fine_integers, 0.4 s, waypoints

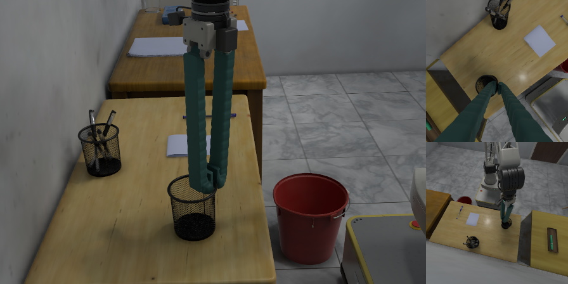R 770 319 99, 5 5 -100, -71 -70 -7, 5. Camera 747 1147 637, 1 -87 -49, -100 1 -4
76970,31943,9946,-28384,11786,-429,471

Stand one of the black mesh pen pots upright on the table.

76964,31957,9831,-28394,11784,-443,2872
